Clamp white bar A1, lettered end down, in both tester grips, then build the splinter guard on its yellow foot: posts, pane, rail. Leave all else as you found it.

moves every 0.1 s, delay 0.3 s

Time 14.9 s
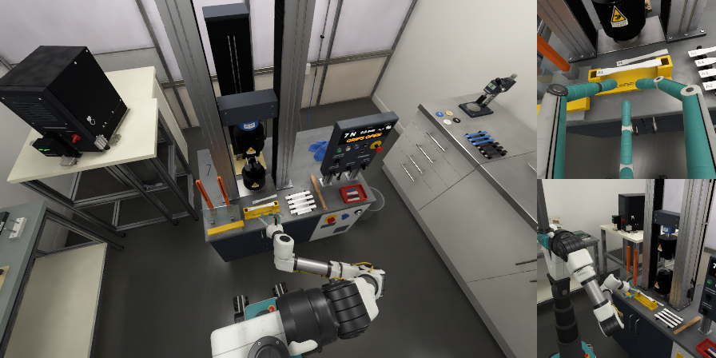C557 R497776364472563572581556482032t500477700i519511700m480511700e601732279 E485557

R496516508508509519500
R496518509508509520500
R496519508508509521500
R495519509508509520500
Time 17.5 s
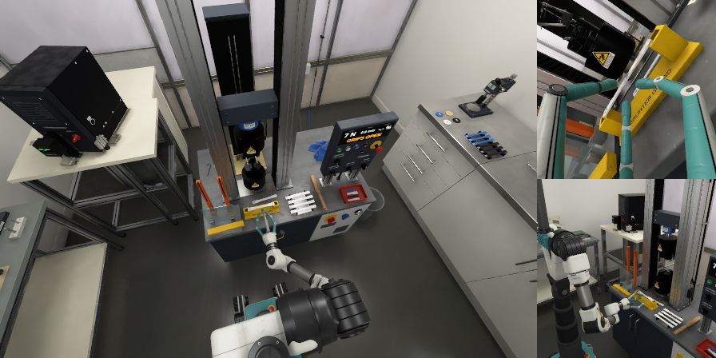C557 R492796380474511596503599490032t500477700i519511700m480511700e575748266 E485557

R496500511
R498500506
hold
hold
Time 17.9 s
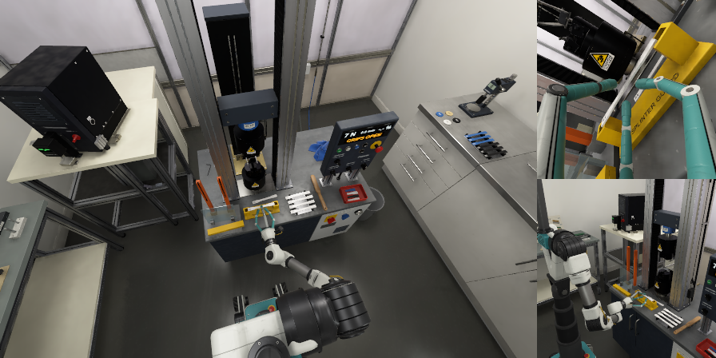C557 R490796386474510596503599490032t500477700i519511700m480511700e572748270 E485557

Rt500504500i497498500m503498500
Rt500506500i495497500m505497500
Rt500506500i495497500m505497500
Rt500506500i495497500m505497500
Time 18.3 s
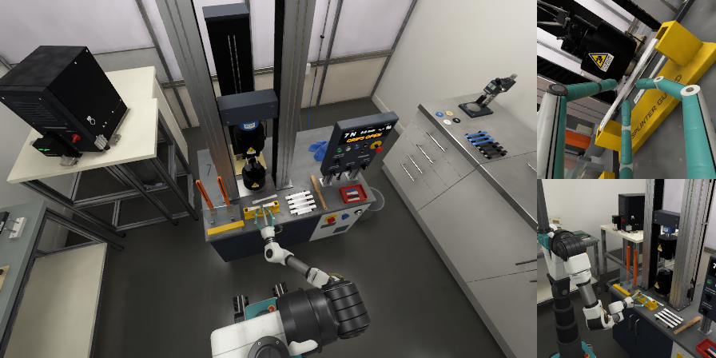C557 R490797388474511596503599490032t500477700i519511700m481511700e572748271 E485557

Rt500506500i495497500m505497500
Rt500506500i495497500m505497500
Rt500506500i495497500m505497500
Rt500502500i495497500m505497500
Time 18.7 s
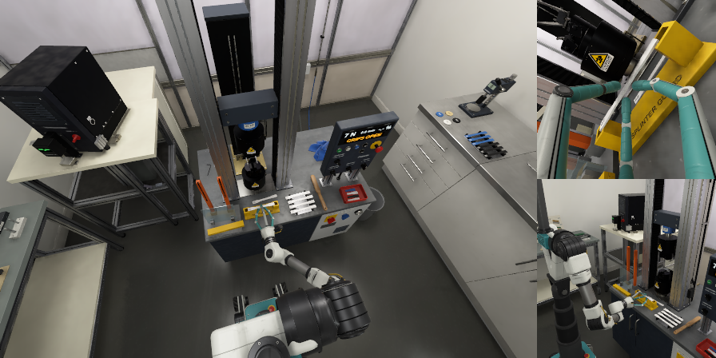C557 R490797388474511596503599490016t500486700i513507700m487507700e572748271 E485557

Ri495497500m505497500
Rt500500499i495497499m505497499
Rt500512495i488493494m512493494
Rt500523491i477487487m523487487
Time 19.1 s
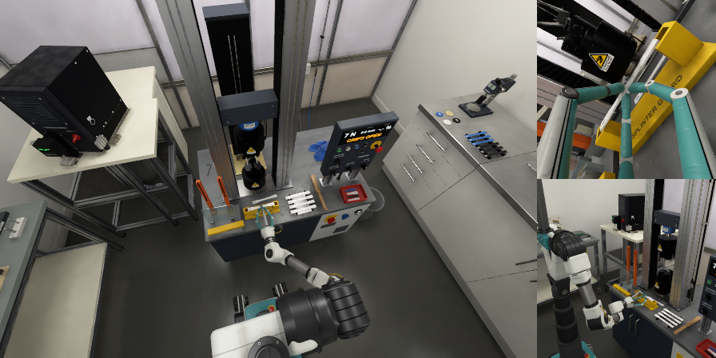C557 R490797388474511596503599490005t500490700i507504700m493504700e572748271 E485557

R499498499t500530487i468481480m532481480
R499496499
R499493498
R500486497t500527488
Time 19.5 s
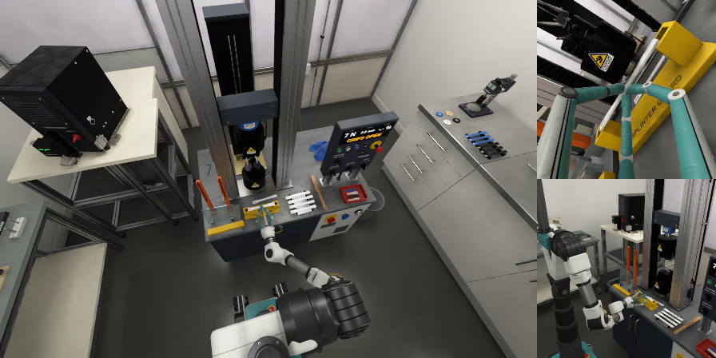C557 R490797388474510596503599490000t500492699i504503699m496503699e572748271 E485557

R500480497
R500475497
R500475496
R500479497
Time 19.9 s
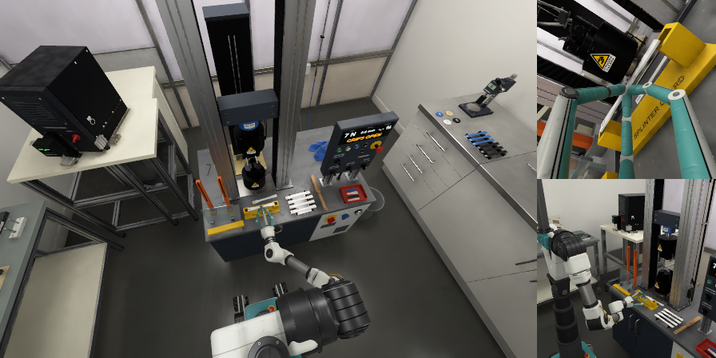C557 R490794387474511596503599490000t500493698i504503699m496503699e573748269 E485557

R500484497
R500490498
hold
hold
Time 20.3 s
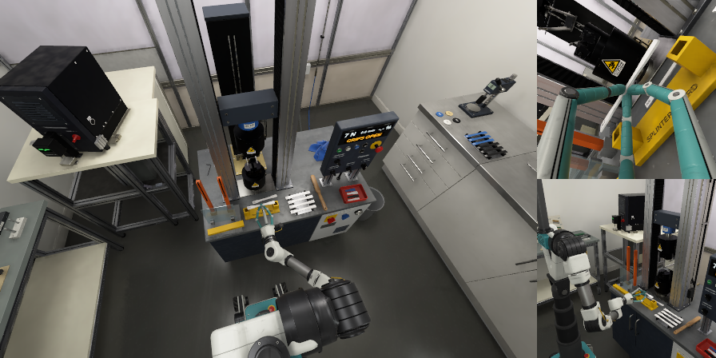C557 R490787387474511596503599489000t500493698i504503699m496503699e575748266 E485557

hold
hold
hold
R499496501501500498500
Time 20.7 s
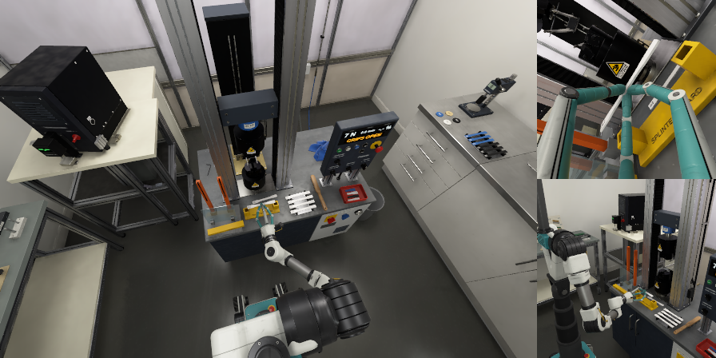C557 R490785386474511596503599490000t500493698i504503699m496503699e575748266 E485557

R498493502502500494500
R497488505504500489500
R497484507505500484500
R497481509506499480500
R497479511506499477500
R496478511507499476500
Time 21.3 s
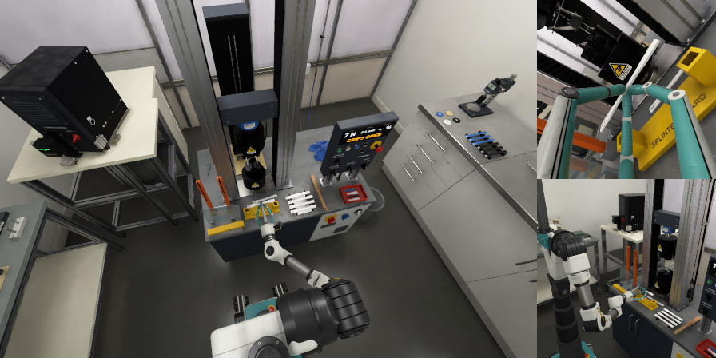C557 R489783388475510596513599493000t500493698i504503699m496503699e574748266 E485557

R496477511507499476500
R496477511507499476500
R496477511507499476500
R496477511507499476500
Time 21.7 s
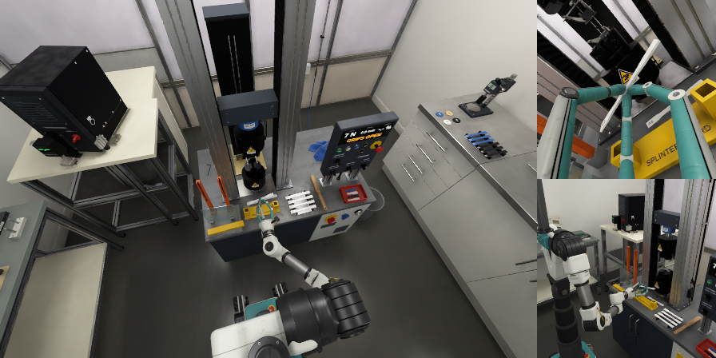C557 R489776392477509597538592501000t500493698i504503699m496503699e572748266 E485557

R497478511507499476500
R497477511507499476500
R496477511507499476500
R496477511507499476500
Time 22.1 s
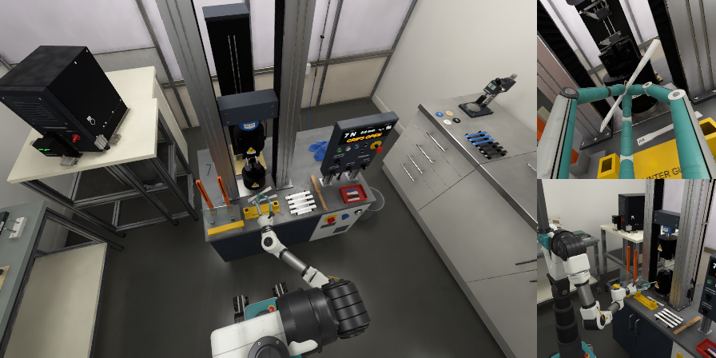C557 R488769396478507597562578508000t500493698i504503699m496503699e570749267 E485557

R496478511507499476500e494500506
R496477511507499476500
R496477511507499476500
R497477512507499476500
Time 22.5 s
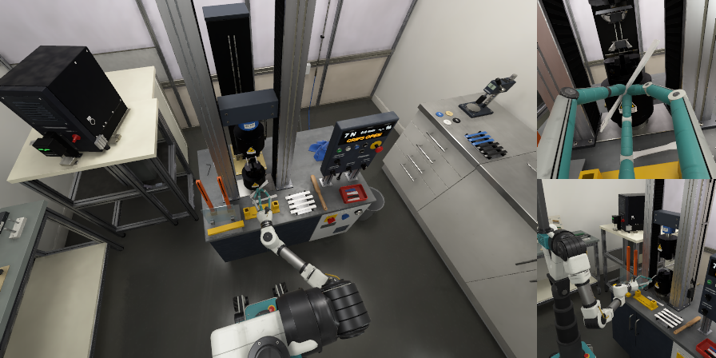C557 R487762400478505597580557515000t500493698i504503699m496503699e568749269 E485557

R497478512507499476500
R497478511507499476500
R496477511507499477500
R496477514506499479500
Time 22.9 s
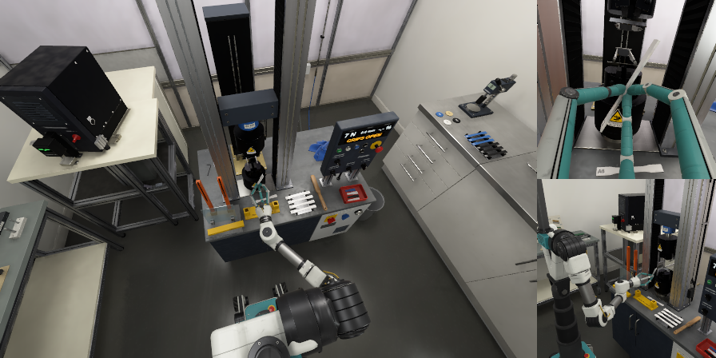C557 R486754404478503598593532519000t500493698i504503699m496503699e566749272 E485557

R495478518505499482500e502494523
R493479523504499488500e507488536
R493482526502499492500e510484543
R494486524e508484538
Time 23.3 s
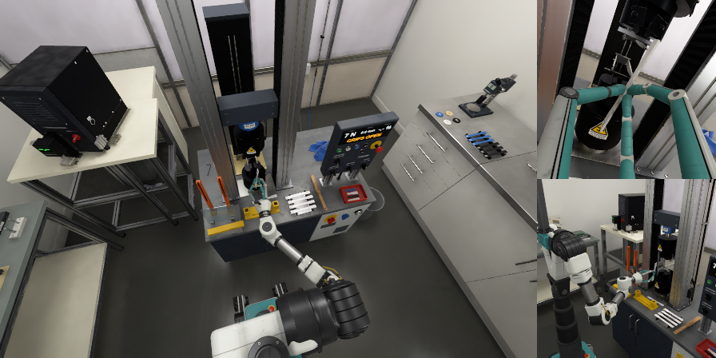C557 R484747409478501597597507522000t500493698i504503699m496503699e566748277 E485557

R496490518e504488527
R497493510e501493515
Re500497507
hold
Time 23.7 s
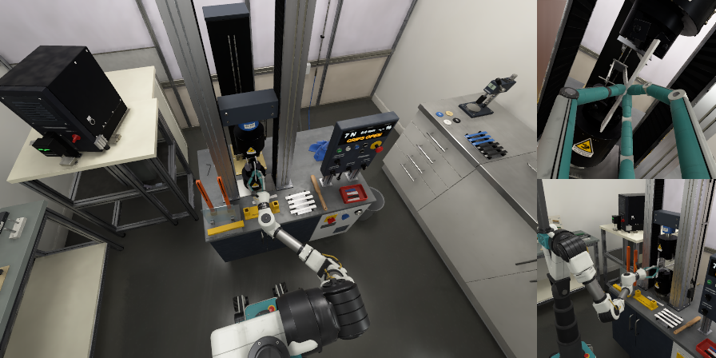C557 R482743417477501597597500523000t500493698i504503699m496503699e568743289 E485557

hold
hold
R498499501
R497499504
R496499510501500500500
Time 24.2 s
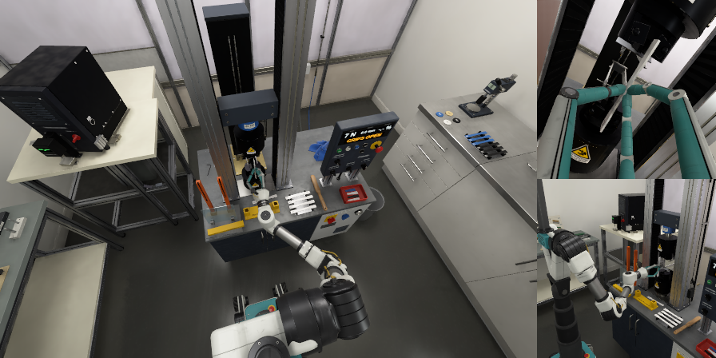C557 R482742418477501597597500523000t500493698i504503699m496503699e568742291 E485557

R495499515
R495499518
R494499519
R494500518
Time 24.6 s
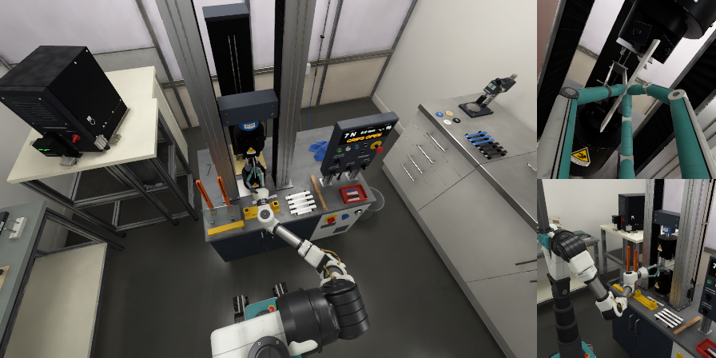C557 R481742421477501597597500523000t500493698i504503699m496503699e566742293 E485557

R495500517
R496500514
R496499513
R496499512
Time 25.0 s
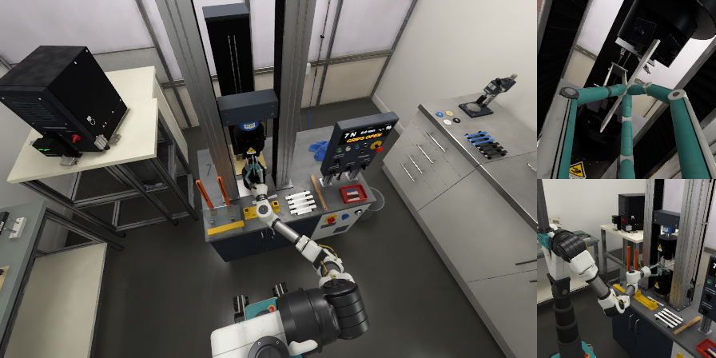C557 R479742427477500597597500523000t500493698i504503699m496503699e563740297 E485557

R496499512
R496499512
R497500511
R497499509
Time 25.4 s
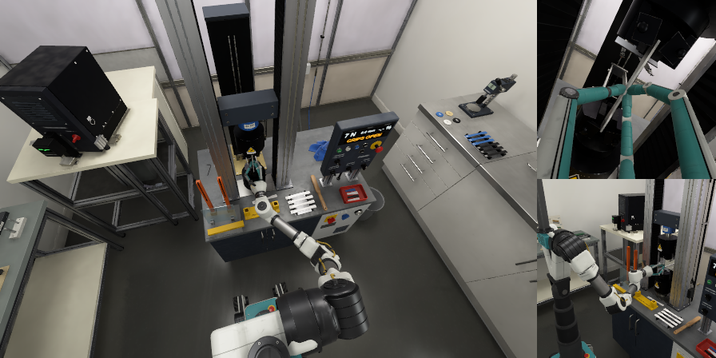C557 R478742432477500597597500523000t500493698i504503699m496503699e560739300 E485557

R497499507
R497499504
hold
R499499500
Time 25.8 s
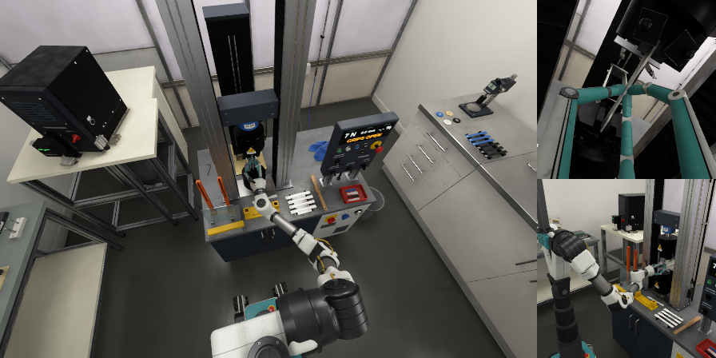C557 R477743435477500597597500523000t500493698i504503699m496503699e558738303 E485557

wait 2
Rt500514495i484490492m516490492
Rt500501500i500500501m500500501
Rt500499500i501500500m499500500
Rt500499500i501500500m499500500
Rt500499499i501500499m499500499
Rt500498499i502501499m498501499
Rt500492500i508504500m492504500
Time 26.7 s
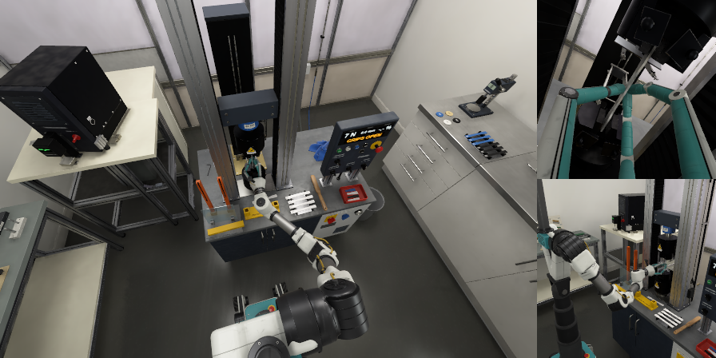C557 R477743436477501597597500523003t500490699i506504699m495504699e558738304 E485557

Rt500491501m492504501
Rt500495501i506503501m494503501
Rt500500501m497501500
R500499497
R500499494t500501500m499500500
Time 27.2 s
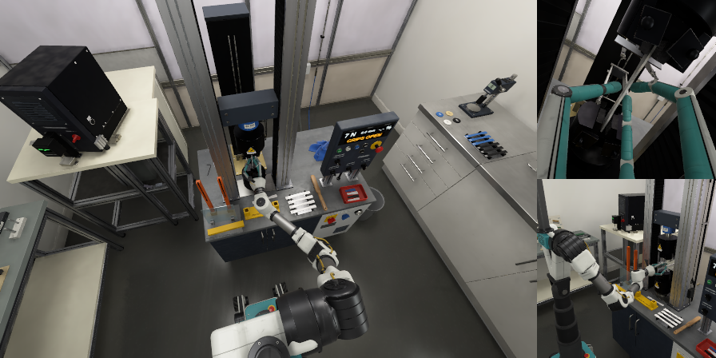C557 R477743436477501597597500523020t500482699i513508699m487508699e558737303 E485557

R502499488
R504498480
R507499469t500495500i505502500m495502500
R510499457t500491500i508504500m492504500
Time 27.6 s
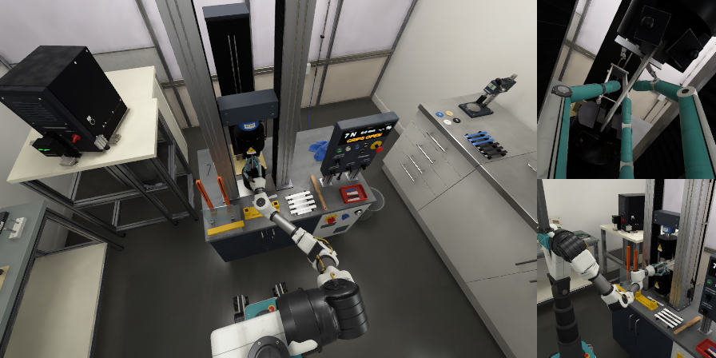C557 R477743435477500597597500523021t500483700i514509700m485509699e559738303 E485557

R512499448i507504500
R513498443
R512498448m499501500
R510499458501500500500
